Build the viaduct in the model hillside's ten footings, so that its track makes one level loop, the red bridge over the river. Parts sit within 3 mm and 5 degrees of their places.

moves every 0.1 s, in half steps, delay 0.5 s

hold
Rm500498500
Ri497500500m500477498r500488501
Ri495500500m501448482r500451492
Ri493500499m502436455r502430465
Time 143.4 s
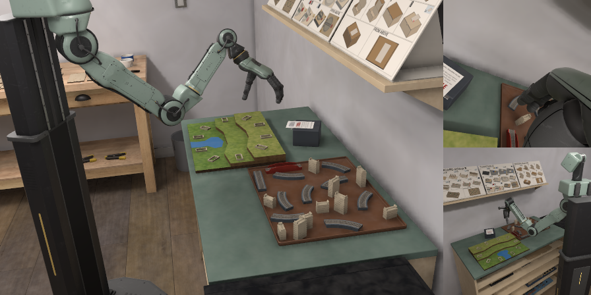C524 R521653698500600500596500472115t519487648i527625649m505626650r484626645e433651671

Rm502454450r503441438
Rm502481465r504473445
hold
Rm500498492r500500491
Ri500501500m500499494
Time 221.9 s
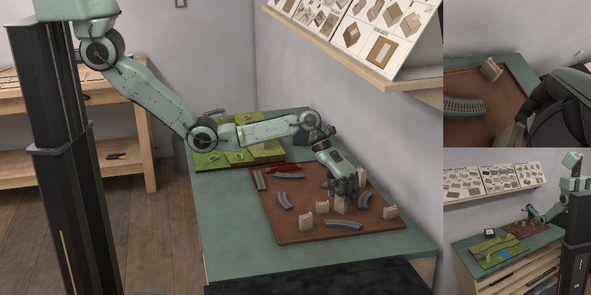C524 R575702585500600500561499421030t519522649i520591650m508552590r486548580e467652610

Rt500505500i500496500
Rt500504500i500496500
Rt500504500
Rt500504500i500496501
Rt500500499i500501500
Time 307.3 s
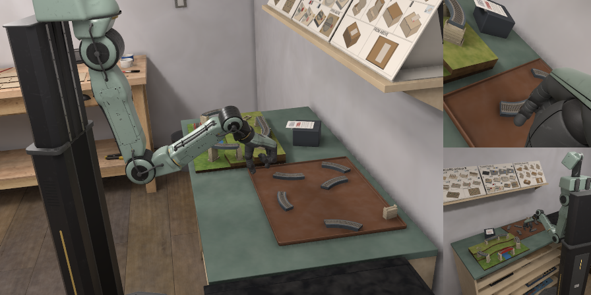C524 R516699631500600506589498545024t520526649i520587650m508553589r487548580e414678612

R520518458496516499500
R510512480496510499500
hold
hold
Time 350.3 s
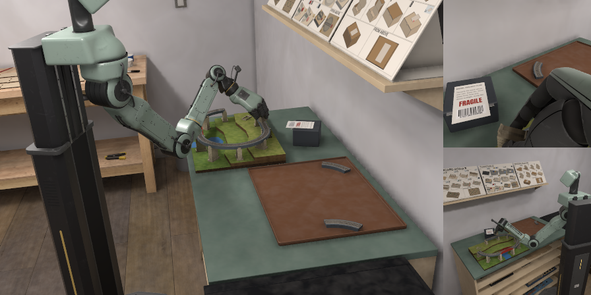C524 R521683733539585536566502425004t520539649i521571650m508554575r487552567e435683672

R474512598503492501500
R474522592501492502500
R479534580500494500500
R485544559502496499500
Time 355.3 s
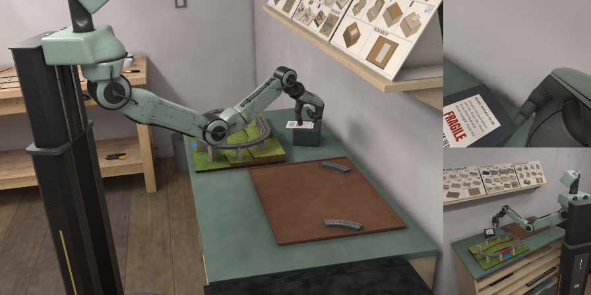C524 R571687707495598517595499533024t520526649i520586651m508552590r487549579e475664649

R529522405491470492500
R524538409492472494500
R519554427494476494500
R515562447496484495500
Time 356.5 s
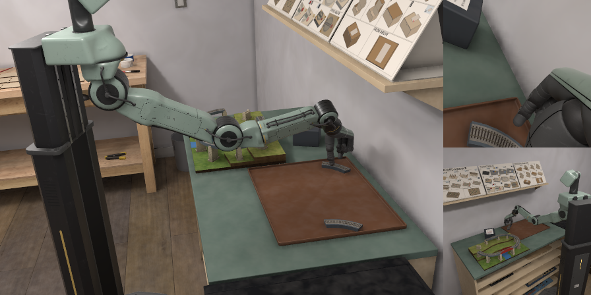C524 R587707662501600501566499575024t520526649i520586651m508552590r487549579e485658624

R499526503
R500518500
R500510500
hold
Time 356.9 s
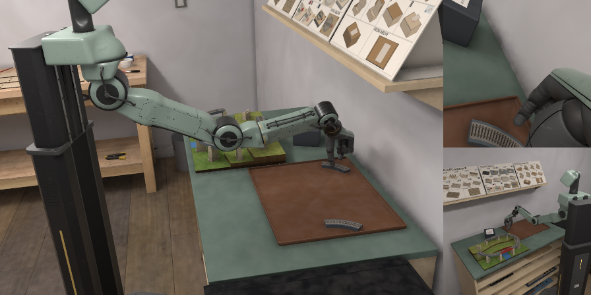C524 R587708662501600501566498575024t520526649i520586651m508552590r487549579e485658624

Rt500501500i499500499
hold
Rt500502500i500497500
Rt500506500i500496500
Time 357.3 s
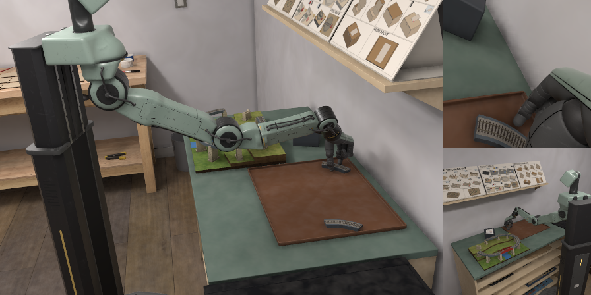C524 R587712662501600500566499575024t520526649i520586650m508552590r487549579e485658624

hold
Rt500506500i501495500
Rt500505500
Rt500505499i501496500
R500504500t500506499i500495500
Rt500501500i500498500
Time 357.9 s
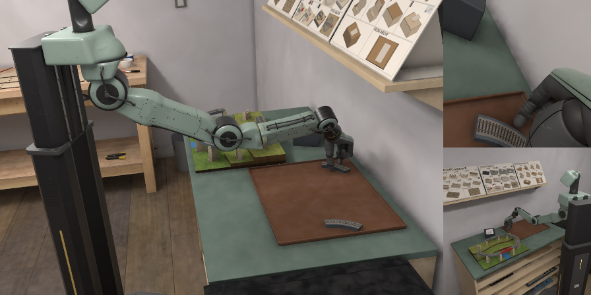C524 R587712662501600500566499575021t520528649i520583650m508552590r487549579e485658624

Rt500504499i500496499m500500499
Rt501509498i501492498m500500496r500500497
Rt501513497i502488497
Rm500500496r500500496
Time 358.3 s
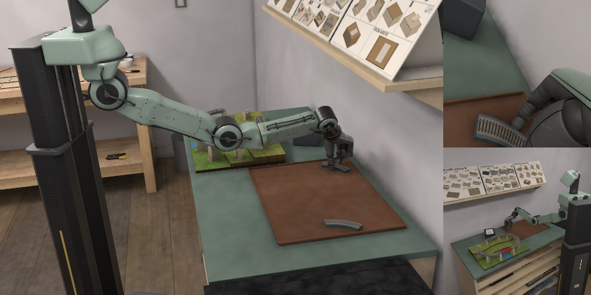C524 R587712662501600500566499575014t520532649i521579650m508552590r487549579e485658624

Rt501513497i502488497m500500496r500500497
Rm500500496r500500497
Rm500500496r500500497
R500498500
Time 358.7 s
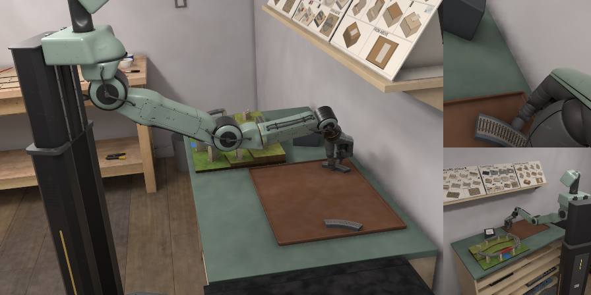C524 R587712662501600500566499575013t520533649i521578650m508552587r487549578e485658624

R500476500t501513497m500500496r500501497
R499448503
R493424513500502500500m500500497r500501497
R486412523m500501498r500501497
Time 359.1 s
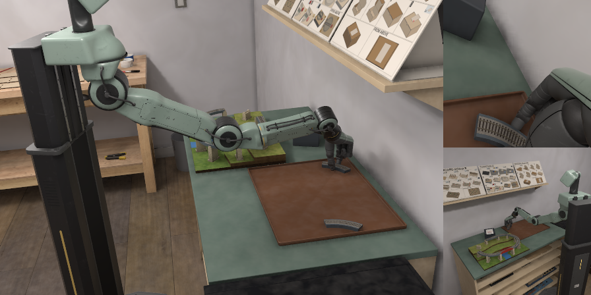C524 R587712662501600500566499575012t520533649i521577650m508552582r487549574e485658624

R476416543500504500500
R465432563500506500500
R457454576501506502500
R452470586501506502500
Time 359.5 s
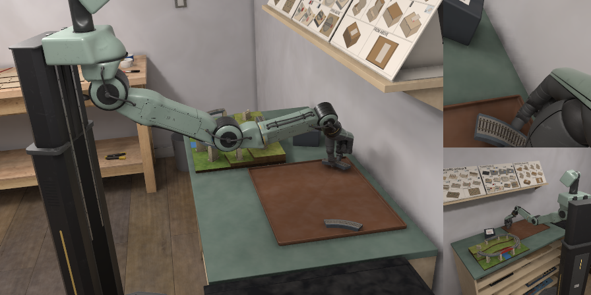C524 R587704662501600501566499575012t520534649i521578650m508552578r487550570e485658625

R450484589500508500500
R448496590500508500500
R446500590501508502500
R445500591501508502500
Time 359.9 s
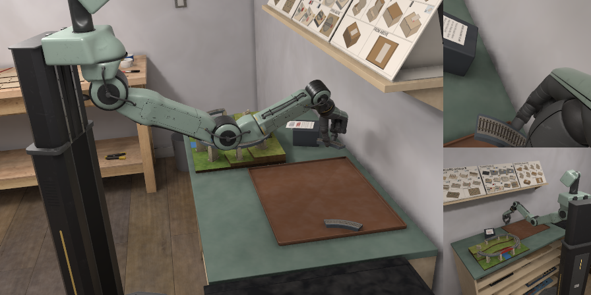C524 R580688673502600501569498572012t520534649i521578650m508553577r487551568e483661632

R445498591500508500500
R444500589500506500500
R446500588500506500500
R445500586500508500500
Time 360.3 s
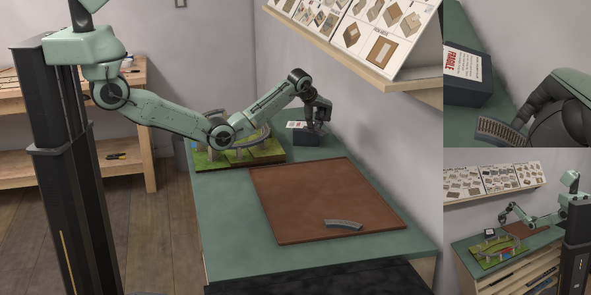C524 R569685693502600501573498568012t520534649i521578650m508553577r487551568e476666643

R443500587500508500500
R441502587500508500500
R441502587500508500500
R441500587500508500500
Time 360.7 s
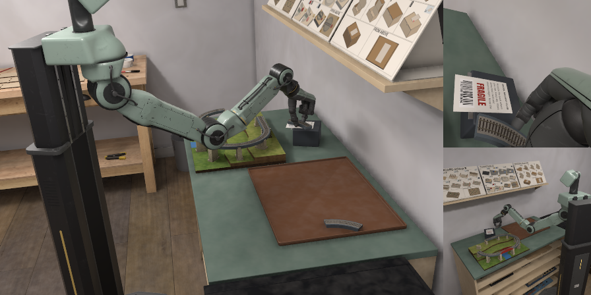C524 R557685713501600501577498564012t520534649i521578650m508553577r487551568e468669654

R441498586502508499500
R441498586502508499500
R441500586500508500500
R442502583500506500500
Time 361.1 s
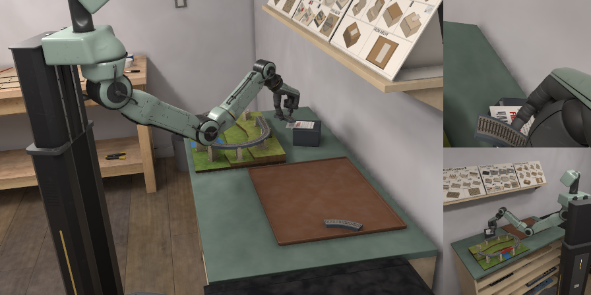C524 R544685733501600501581498558012t520534649i521578650m508553577r487551568e461669665

R444506576502506499500
R452510567502506499500
R463518549500506500500
R475522533
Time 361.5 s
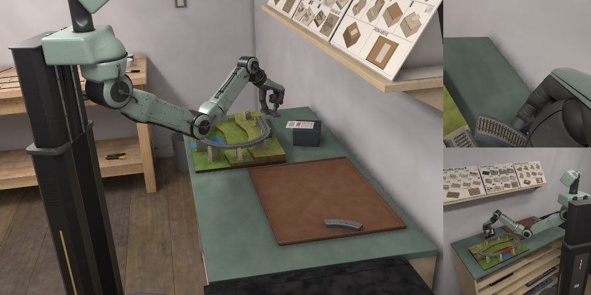C524 R531685752501600501585498553012t520534649i521578650m508553577r487551568e453665676

R488516514
R497506503
hold
hold
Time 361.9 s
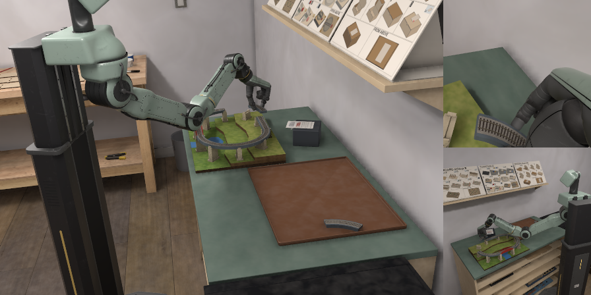C524 R519687769501600501587498549012t520534649i521578650m508553577r487551568e447661684

R501512497
R501524497
R499524498
R499514498
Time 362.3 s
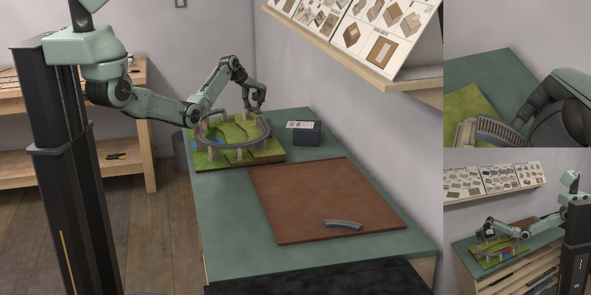C524 R517690772501600501588498548012t520534649i521578650m508553577r487551568e446662685

R500506500
R500502500
hold
hold
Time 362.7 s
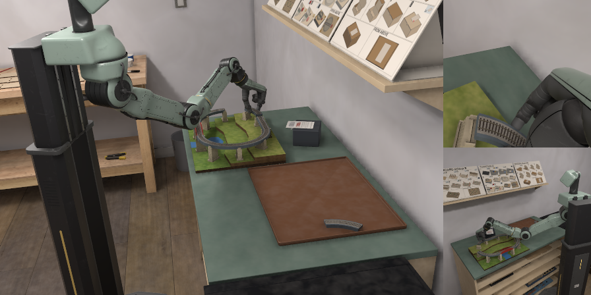C524 R517693771501600501588498548012t520534649i521578650m508553577r487551568e445663684

Rt501506499i500494499
R500502500t499500500i500499500
Rt500499500i500501500
hold
R499500498t500499500i500501500
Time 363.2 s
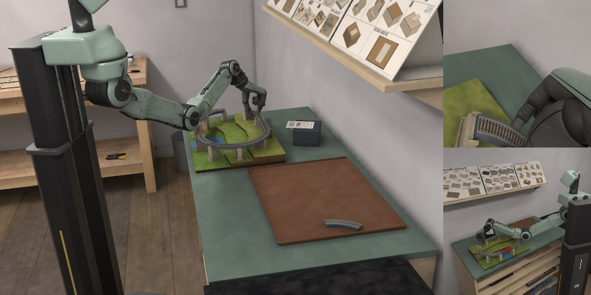C524 R517695771501600501588498548013t520533649i521578650m508553577r487551568e445664684

R499498498i500501500
R500494500t500495500i499505500m500500501r500500501
R500486500t500494500i499506500m500499506r500498506
R502468493m500498509r500499506
R507454483t500498500m500499509r500499507
R517456455498496501500m499500506r500499506
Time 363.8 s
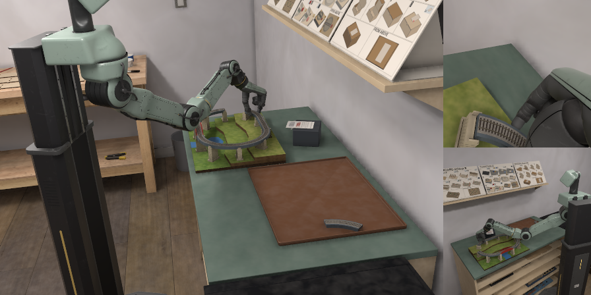C524 R517695771501600501588498548016t519531649i521580650m508553577r487551568e445664684

R529466426497492499500r500499505
R536480409497490499500m500501502
R537492405498490501500
R535500403498490501500m500500502r500500501
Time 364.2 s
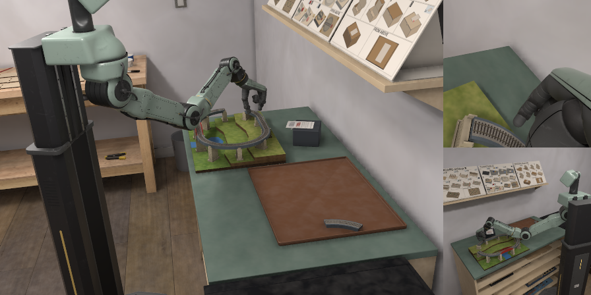C524 R517688770502600502588498548023t519526649i520586650m508552585r487549574e446663684

R534502401496490501500
R534502401496490501500
R536504401497490499500
R534506401497490499500
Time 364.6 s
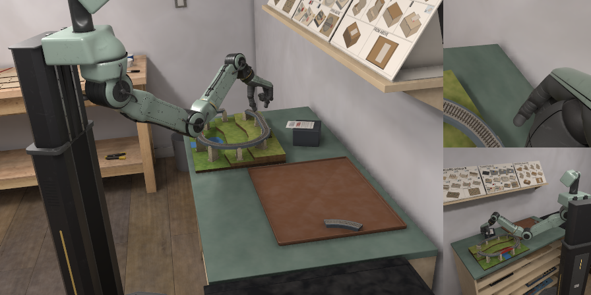C524 R525683751503600501584497554024t519526649i520586650m508552588r487548579e451670675

R532504402498490501500
R532502402498490501500
R532502402496492501500
R532504400496492499500
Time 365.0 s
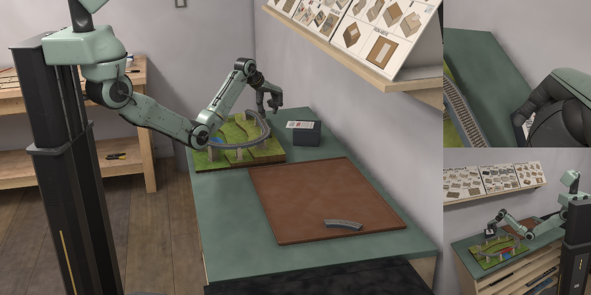C524 R532684729504600500580497560024t519526649i520586650m508552590r487548580e455676662

R530502401497490499500
R530502401498490501500
R528502401498490501500
R528504401497490499500
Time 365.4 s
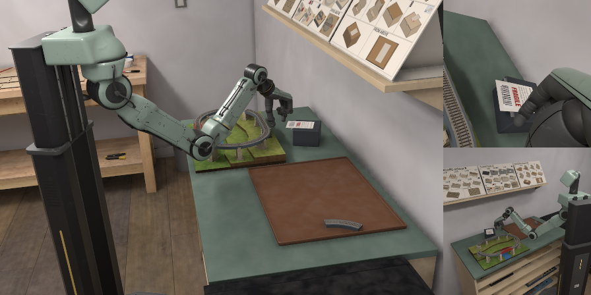C524 R540684707504600498575498566024t519526649i520586650m508552590r487548580e460680650

R528504401497492499500
R526502402499492498500
R525502400499490498500
R525502400498490501500
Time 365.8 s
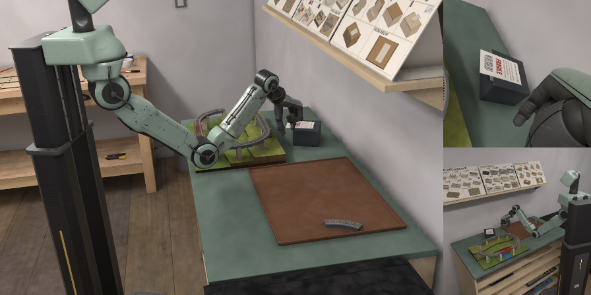C524 R546685685505600497569498572024t519526649i520586650m508552590r487548580e463682638

R525502400498490501500
R523502400497492499500
R523504399497492499500
R523502399497490499500
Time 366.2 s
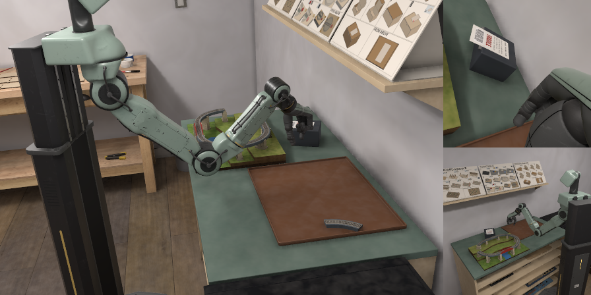C524 R552686663507600497564497577024t519526649i520586650m508552590r487548580e466682626

R521502399497490499500
R521504399499490498500
R521502401499490498500
R519502400497492499500
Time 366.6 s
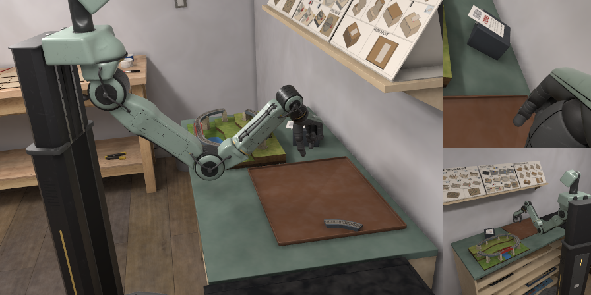C524 R558686640508600497558498581024t519526649i520586650m508552590r487548580e470680614

R518502398497492499500
R518502398499490498500
R519502400499490496500
R517506400497492497500
